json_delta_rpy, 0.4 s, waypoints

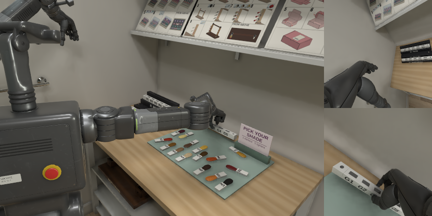R 337 -840 59, 4 -11 -99, 34 -93 12, 12, tips 15 28 124, 16 64 125, 6 45 63, -10 41 57, -22 41 51. L 511 -123 508, 7 -4 -100, -86 50 -8, 96, tips 15 12 123, 21 -106 124, 4 -106 125, -13 -107 122, -28 -104 102. Base. Camera -660 -179 650, 87 -30 -39, -31 -95 3

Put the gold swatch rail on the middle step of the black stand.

{"right": {"position": {"x": 15.0, "y": 16.0, "z": 44.1}, "rotation": {"roll": -0.4, "pitch": -0.2, "yaw": 0.0}, "grip": 0.00, "thumb": {"thumb_x": 1.0, "thumb_y": 12.8, "thumb_z": -3.2}, "index": {"index_x": 1.2, "index_y": -11.6, "index_z": -3.0}, "middle": {"middle_x": 0.0, "middle_y": 0.1, "middle_z": -0.2}, "ring": {"ring_x": -0.1, "ring_y": 1.1, "ring_z": -0.6}, "little": {"little_x": 0.0, "little_y": 0.9, "little_z": -0.9}}, "left": {"position": {"x": 0.0, "y": 0.1, "z": 0.0}}, "base": {"forward": 0.0, "left": 0.1, "turn_left": 0.0}}
